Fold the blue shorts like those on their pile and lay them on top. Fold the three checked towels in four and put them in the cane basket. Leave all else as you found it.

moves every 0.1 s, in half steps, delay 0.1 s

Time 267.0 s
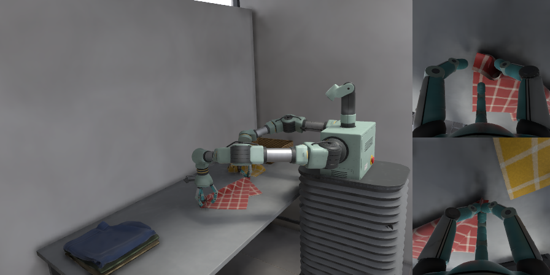C514 R551674688500600501599500485001t500491646i507503645m493506646e621598694 L487670606500600500459500591057t500536647i531482646m468482646e533596554

L525460483500464500500
L538466484500458500500
L553474486500454500500
L564478488500452500500
L573484489500450500500
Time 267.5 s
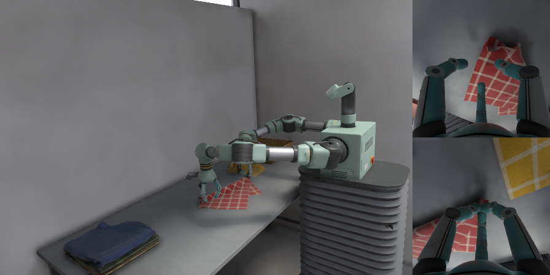C514 R551673688500600501599500485001t500491646i507503645m493506646e621598694 L494664603500600500435500576057t500536647i531482646m468482646e534593546

L576486491500450500500
L578490492500450500500
L577492494500452500500
L577496494500452500500
L579498495501452498500
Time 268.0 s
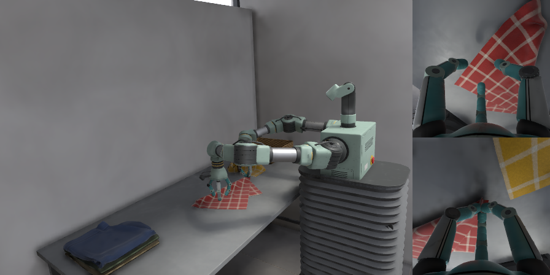C514 R551673688500600501599500485001t500491646i507503645m493506646e620598694 L509663602499600500413499550057t500536647i531482646m468482646e536592537

L579504498501450498500
L579508498499450497500
L577512498498450499500
L571514500500452500500
L562520499500456500500
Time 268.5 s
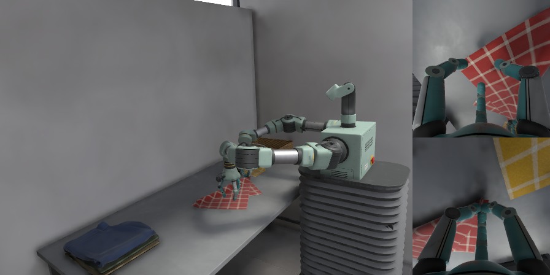C514 R551673688500600501599500485001t500491646i507503645m493506646e620598694 L524665601500600500402500518057t500536647i531482646m468482646e537594533

L549524497500460500500e498512499
L534530498501470498500
L523534498500478500500
L513526499500486500500
hold
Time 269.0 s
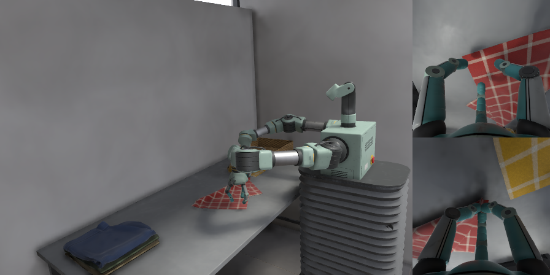C514 R551673688500600501599500485001t500491646i507503645m493506646e620598694 L531671601500600500400500496057t500536647i531482646m468482646e536597532

L504502500
hold
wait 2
L503504502
L503510502
L502518504
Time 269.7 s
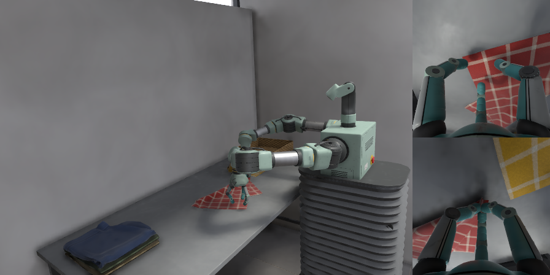C514 R551673688500600501599500485001t500491646i507503645m493506646e620598694 L531673601500600500400500495057t500536647i531482646m468482646e536598532

L502518504
L505520503
L505518503
L503514502
L502510501
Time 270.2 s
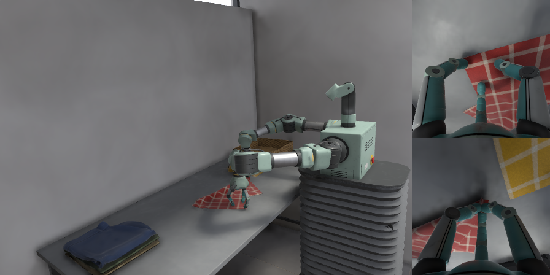C514 R551673688500600501599500485001t500491646i507503645m493506646e620598694 L531677602500600500400500495057t500536647i531482646m468482646e536600533

L502508501
hold
Lm500500501
L503504499i499500501
L501502498
hold
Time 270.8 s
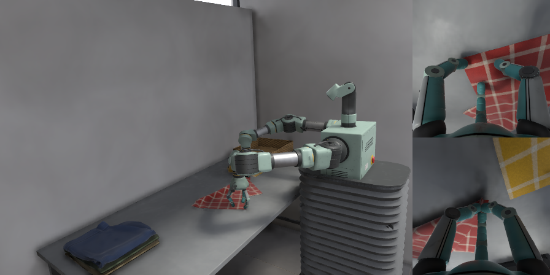C514 R551673688500600501599500485001t500491646i507503645m493506646e620598694 L531677602500600500400500495056t500536647i532482646m469482646e536600534

L501502498500500500500
Li499500501
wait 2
Lt500495500i495502500m504503500
hold
Lt500495500i496503500m505503500
Lt500495500i496503500m504503500
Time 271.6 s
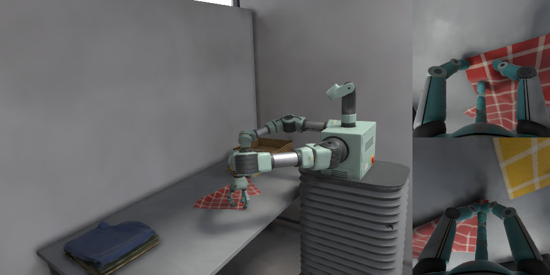C514 R551673688500600501599500485001t500491646i507503645m493506646e620598694 L531677602500600500400500495047t500531647i528484646m473484647e536600534

Lt500495500i496502500m504503500
Lt500495500i496502500m504502500
L504502498t500495500i496502500m504502500
Lt500495500m504502500
Lt500495500i497502500m504502500
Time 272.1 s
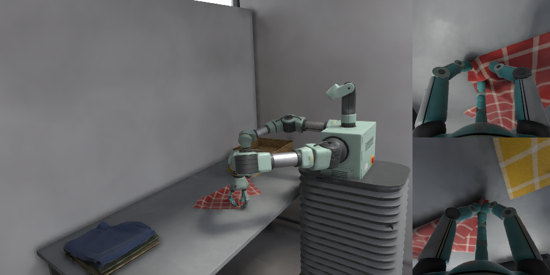C514 R551673688500600501599500485001t500491646i507503645m493506646e620598694 L531677602500600500400500495034t500523647i522487646m477487646e536600534

Lt500495500i497502501m504502500
Lt500495500i497502501m504502500
L502504497t500495500i496502500m504502500
Lt500495500i496502500m505503500
L501502498t500495500i496502500
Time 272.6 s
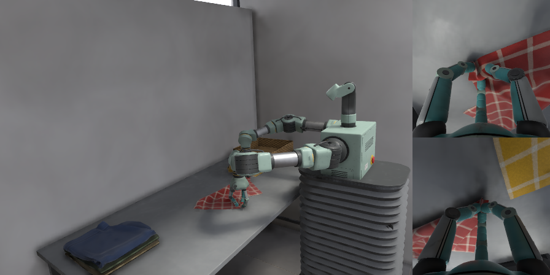C514 R551673688500600500599500485001t500491646i507503645m493506646e620598694 L531677602500600501400500495023t500516647i517490646m480489647e536600534

Lt500495500i496502500m501500500
L502504497t500495500i496502500
Lt500495500i496502500
L502502497t500495500i496503500
Lt500495500i496503500
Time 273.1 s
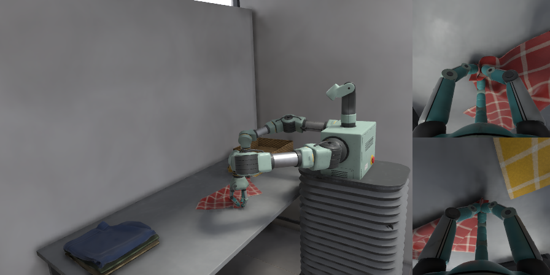C514 R551673688500600500599500485001t500491646i507503645m493506646e620598694 L531677602500600501400500495014t500508647i512493646m481489647e536600533

Lt500495500i496503500
Lt500494500i496503500
L504504498t500499499i495504499
Lt500491495i490507494m511507495
L504504498t500478486i475516481m527516484
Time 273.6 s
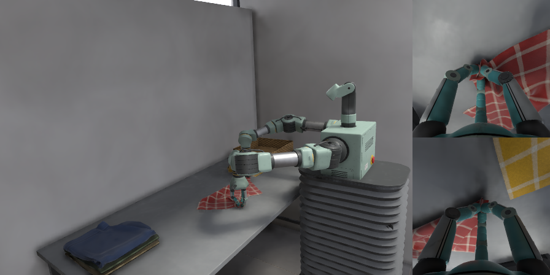C514 R551673688500600501599500485001t500491646i507503645m493506646e620598694 L531677602500600500400500495010t500506648i510494647m482489647e536600534

Lt500467475i464522465m537522470
Lt500466472i461524460m535520469
Lm532519471
Li462524461
Lt500466473
L503504495
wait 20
R504492500500502500500 L502496497
R503486499500504500500 L503490499498500499500
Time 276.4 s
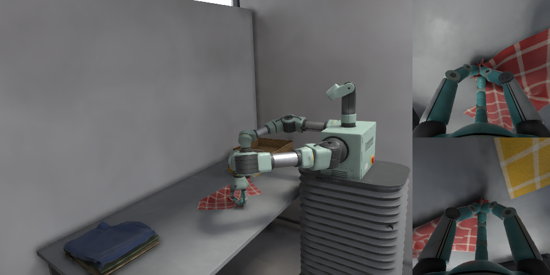C514 R551673688500600500599500485001t500491646i507503645m493506646e620598694 L531677602500600501400500495003t500505647i509493646m489494643e536600534

R505476496500506500500 L503478499
R504468493500508500500 L502468501498502499500
R507458488500512500500 L501454503
R510450485500514500500 L501446503498504499500
R513442482500518500500 L501436503498506499500
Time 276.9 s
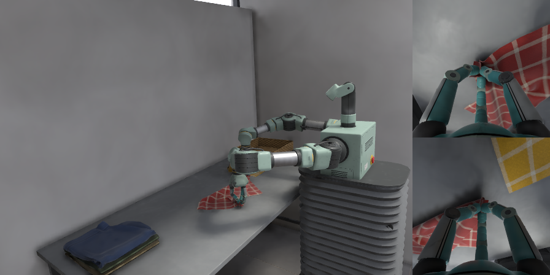C514 R551667686500600500598500479001t500491646i507503645m493506646e621594694 L531671602500600500400500496003t500505647i509493646m489494643e536597534

R518436478500520500500 L503430499498508499500
R524430477500522500500 L502422497500510500500
R529428473500522500500 L501420494500512500500
R534426472500522500500 L499418490500514500500
R538426469500524500500 L499418487500514500500
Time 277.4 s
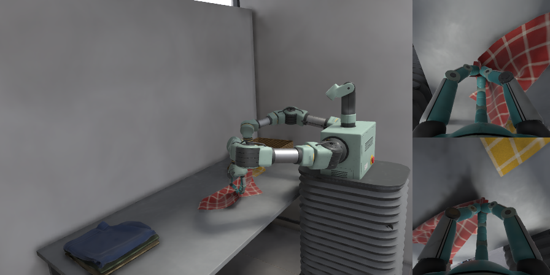C514 R556654682500600500594500465001t500491646i507503645m493506646e625584696 L531657602501600500400501503003t500505647i509493646m489494643e537591532

R539426468500524500500 L498418485500516500500
R542424467500524500500 L497418482499516502500
R543424465500524500500 L498420480499516502500
R546424465498522499500 L500420481500514500500
R546426465498524499500 L502422482500514500500
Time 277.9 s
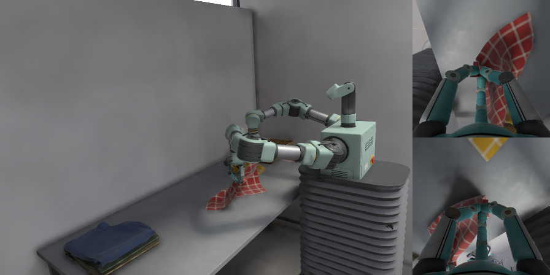C514 R563640675500600501587501450001t500491646i508503645m494506646e631573697 L530641598500600500401500514003t500505647i509493646m489494643e540583529

R543428465498522499500 L502422482500514500500
R541428464500522500500 L503424483498514499500
R540430466500522500500 L503426483498514499500
R541430464500520500500 L505428484498514499500e515460498
R542430467500520500500 L507428485500514500500e517460496
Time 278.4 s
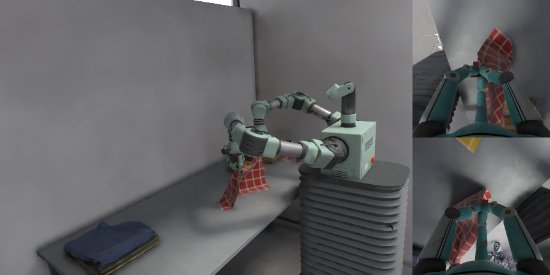C514 R571626668499600500578501438001t500491646i508502645m494506646e636564697 L530626595501600499403501524003t500505647i508493646m489494643e543577527

R543430465500520500500 L508428484500512500500
R543430465500520500500 L510428485500512500500
R541432464498520499500 L511430483500512500500
R541434464498520499500 L511432483500514500500
R539438468498518499500 L511438483499514502500
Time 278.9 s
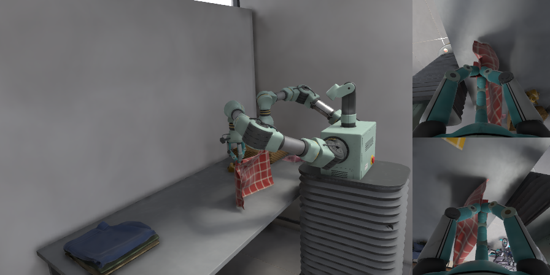C514 R579612661499600500569500428001t500491646i508502645m494506646e641555695 L531613591501600500405501532003t500505647i508493646m489494643e547569525

R538444469500518500500 L512444484499512502500
R533450474500514500500 L511452486499510502500
R528458478500512500500 L511458490500508500500
R522466481500510500500 L507468493
R516474486501508498500 L506476494498504499500
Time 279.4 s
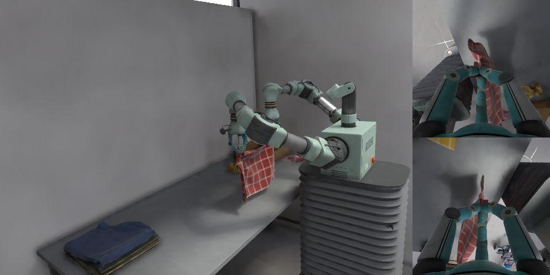C514 R585603656499600500561500421001t500491646i508502645m494506646e645549692 L532603589500600500408500539003t500505647i508493646m489494643e550564524

R513484491 L505484496
L504490498500502500500
hold
hold
hold
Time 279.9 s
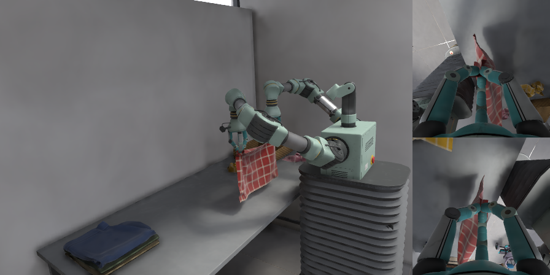C514 R586601655500600500560500420001t500491646i508502645m494506646e646547691 L532602588501600499408501540003t500505647i508493646m489494643e550563524

hold
hold
hold
hold
hold
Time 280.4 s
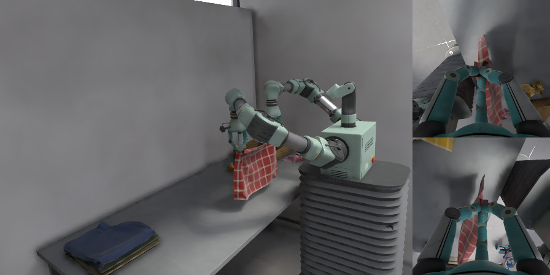C514 R586601655500600500560500420001t500491646i508502645m494506646e646547691 L532602588501600499408501540003t500505647i508493646m489494643e550563524

hold
R503498499499500502500
hold
hold
hold
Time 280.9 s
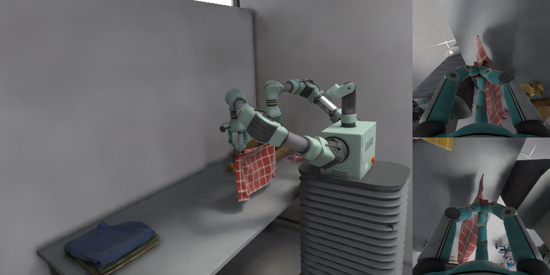C514 R586601655500600500560500420001t500491646i508502645m494506646e646548692 L532602588501600499408501540003t500505647i508493646m489494643e550563524

hold
hold
hold
hold
hold
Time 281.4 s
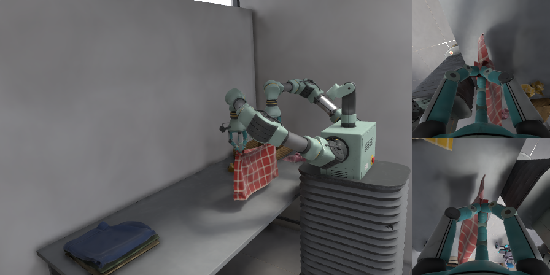C514 R586601655500600500560500420001t500491646i508502645m494506646e646548692 L532602588501600499408501540003t500505647i508493646m489494643e550563524

hold
hold
hold
hold
hold
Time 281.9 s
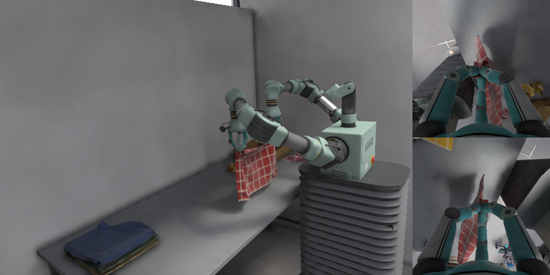C514 R586601655500600500560500420001t500491646i508502645m494506646e646548692 L532602588501600499408501540003t500505647i508493646m489494643e550563524

hold
hold
hold
hold
hold
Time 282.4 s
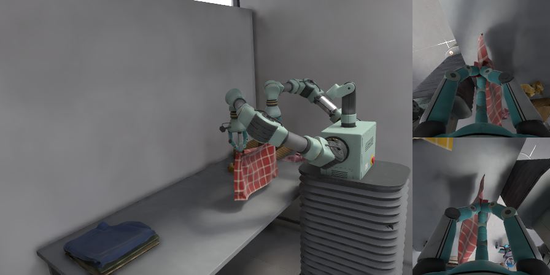C514 R586601655500600500560500420001t500491646i508502645m494506646e646548692 L532602588501600499408501540003t500505647i508493646m489494643e550563524

hold
hold
hold
hold
hold
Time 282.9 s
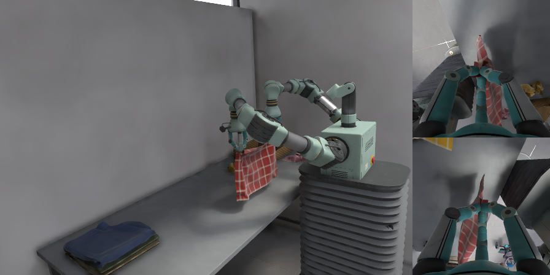C514 R586601655500600500560500420001t500491646i508502645m494506646e646548692 L532602588501600499408501540003t500505647i508493646m489494643e550563524

hold
hold
R505502503 L505502503
R506508506 L507506504
R509516508 L509514508
R511520512 L511520509
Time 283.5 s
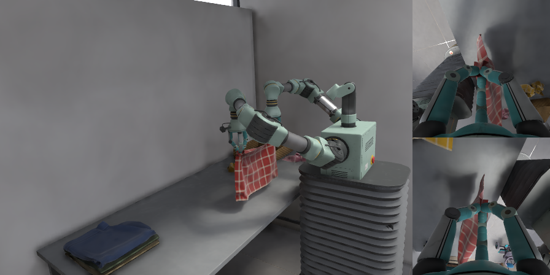C514 R586602655500600500560500420001t500491646i508502645m494506646e646548692 L533602589501600499408501540003t500505647i508493646m489494643e550564524

R511526512 L511526512
R511530516 L511528512502500501500
R508534514 L509532513
R503536514 L503534511
R493538515 L492536516
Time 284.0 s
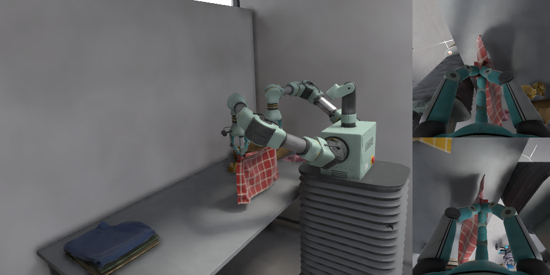C514 R587608658500600500560500420001t500491646i508502645m494506646e647552696 L534608591500600500408500539003t500505647i508493646m489494643e548568524

R483538520 L480536521
R472536525 L471534527
R468534529 L468532529
R464530532 L464528532
R464528532 L464524532
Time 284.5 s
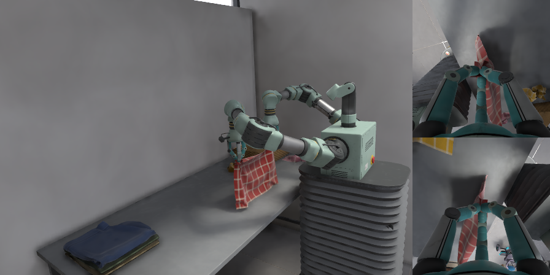C514 R582616662500600500560500420001t500491646i508502645m494506646e643557698 L529616595500600500408501539003t500505647i508493646m489494643e544571529

R464524532 L464522532
R464522532 L464522532
R464522532 L464522532
R464524532 L464522532
R465526530 L465526530
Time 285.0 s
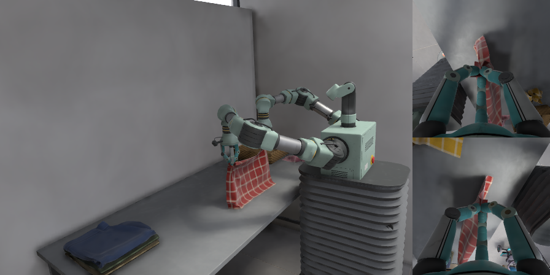C514 R574621668500600500560500420001t500491646i508502645m494506646e639561697 L521621602501600500408501540003t500505647i508493646m489494643e542572536

R468530529 L468528529
R469532528 L469532528
R469534528 L470532526
R469536528 L470534526
R470536526 L472536525
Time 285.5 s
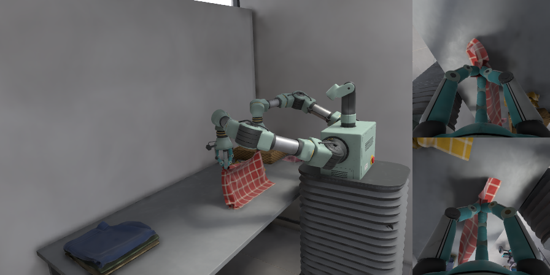C514 R567628674500600500560500420001t500491646i508502645m494506646e634566697 L514628608501600500408501540003t500505647i508493646m489494643e539575543

R472538525 L472538525
R472538525 L473538524
R473540524 L473538524
R473540524 L473538524
R473542524 L473540524
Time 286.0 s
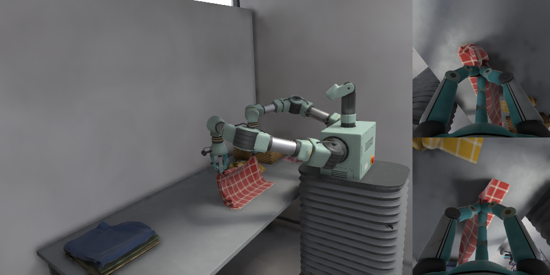C514 R561636679500600500560500420001t500491646i508502645m494506646e629573696 L508636613501600500408501539003t500505647i508493646m489494643e537579549

R475542522 L475540522
R477540521 L477540521
R478538519 L479538518
R482536517 L482534517
R483532515 L484530514
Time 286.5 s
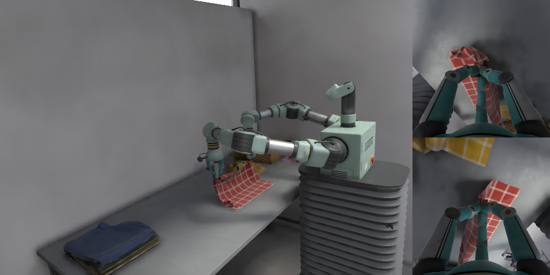C514 R555645684500600500560500420001t500491646i508502645m494506646e625580694 L502645617501600500408501540003t500505647i508493646m489494643e535584555

R487528513 L487526513501502503500
R491524511 L491522511
R493518507 L494516510
R497514505 L496512507
L498506503
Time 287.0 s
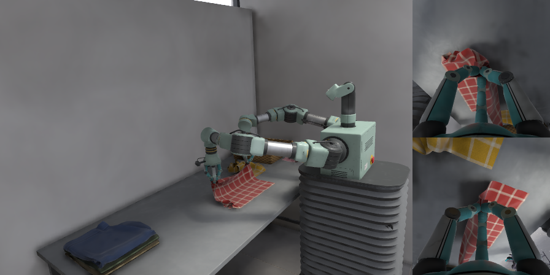C514 R552650686500600500560500420001t500491646i508502645m494506646e622584693 L499650619500600500408500540003t500505647i508493646m489494643e535587558

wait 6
R504496500
hold
hold
R503490502 L502488501
R503480502501502503500 L502480501502500501500
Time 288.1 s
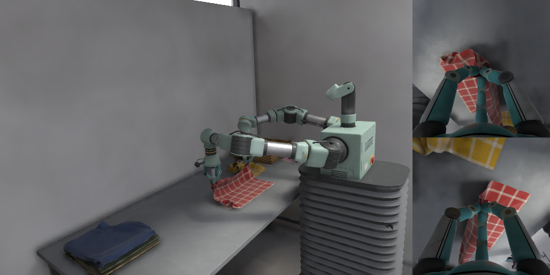C514 R552651686500600500560500420001t500491646i508502645m494506646e622584693 L499651620499600500408499540003t500505647i508493646m489494643e535587558

R502466504504502505500 L501464503504500505500
R502452504505502508500 L499452502506498506500
R502440504508500510500 L497438501508498510500
R501432506508500510500 L496432502508500510500
R499428506510500511500 L495426504509500513500
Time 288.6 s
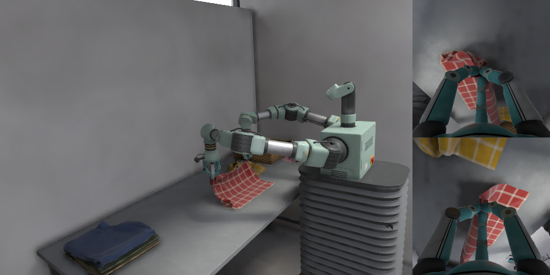C514 R551642687495600503559506420001t500491646i508502645m494506646e625578693 L498642620495600504408494539003t500505647i508493646m489494643e536583556

R497426508510500511500 L494426506507500511500
R497426508510500514500 L494424506509500513500
R497426508510500514500 L496426507510500514500
R496426507510502514500 L496424507510500514500
R494426506510500514500 L496424507512500515500
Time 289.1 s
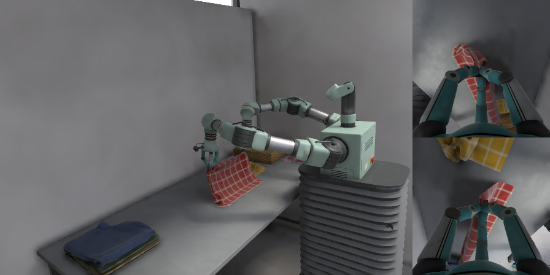C514 R549628689487599510558516420001t500491646i508502645m494506646e628570692 L496628622487599510409484539003t500505647i508493646m489494643e537577553

R494426506512500515500 L493426507510500514500i463524462
R493426507512500515500 L493426507512500515500
R495426508512500515500 L492426509512500515500
R494428510512500515500 L492426509512500515500
R495432508510500514500 L493432507510500514500
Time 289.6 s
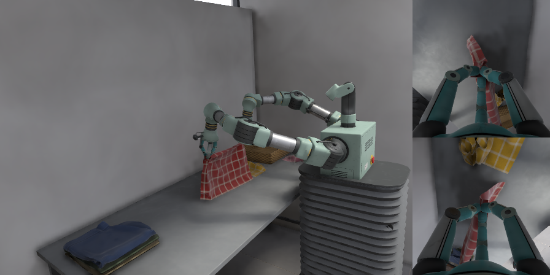C514 R547613691477596518556528422001t500491646i508502645m494506646e631562690 L493613623477596518411472537003t500505647i508493646m489494643e540572552

R495438508509500513500 L495438508509500513500
R496452507508500510500 L496450507508500510500
R497464505506500509500 L497462505505500508500
R501478503 L499476502
hold
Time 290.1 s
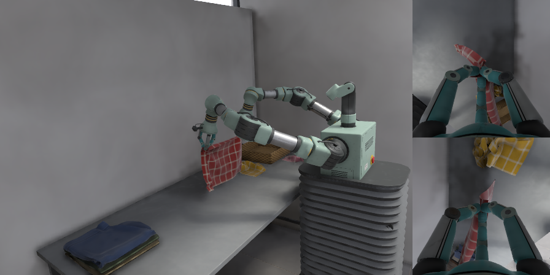C514 R545604692471593523554536424001t500491646i508502645m494506646e633558688 L491604625471593523413465535003t500505647i508493646m489494643e541568551

hold
L504496500502500501500
hold
hold
hold
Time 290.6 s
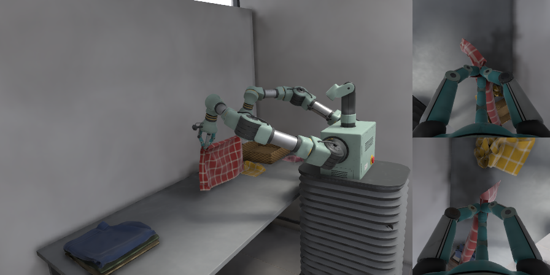C514 R545603692470593523554536424001t500491646i508502645m494506646e633558688 L491604625471593523413464535003t500505647i508493646m489494643e541568551

hold
hold
hold
hold
hold
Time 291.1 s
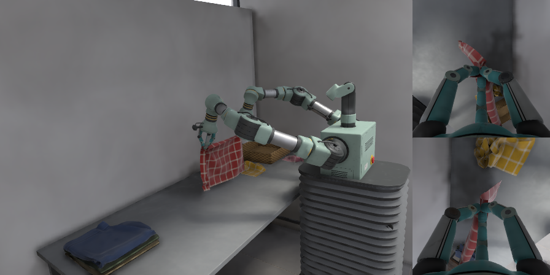C514 R545603692470593523554536424001t500491646i508502645m494506646e633558688 L491604625471593523413464535003t500505647i508493646m489494643e541568551

hold
hold
hold
hold
hold
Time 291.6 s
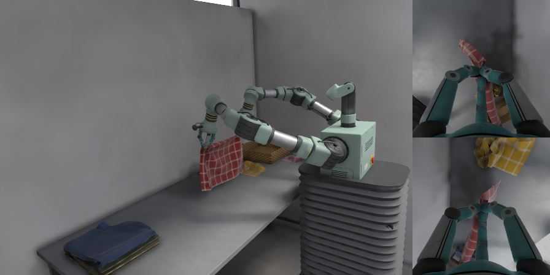C514 R545603692470593523554536424001t500491646i508502645m494506646e633558688 L491604625471593523413464535003t500505647i508493646m489494643e541568551

hold
hold
hold
hold
hold
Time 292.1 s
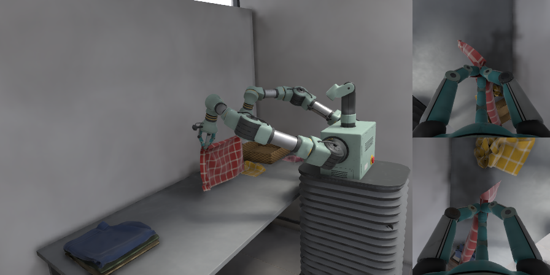C514 R545603692470593523554536424001t500491646i508502645m494506646e633558688 L491604625471593523413464535003t500505647i508493646m489494643e541568551

hold
hold
hold
hold
hold
hold
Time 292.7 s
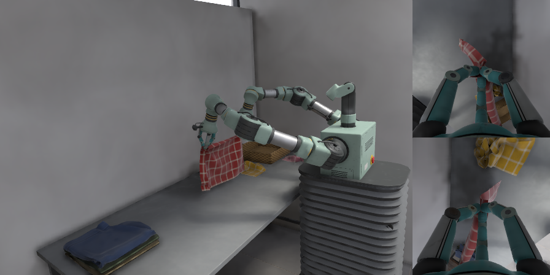C514 R545603692470593523554536424001t500491646i508502645m494506646e633558688 L491604625471593523413464535003t500505647i508493646m489494643e541568551

hold
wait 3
R503502499 L504502500
R503510499500500500500 L504508500
R504518498 L506518499
R507524497498500499500 L507524497498502499500
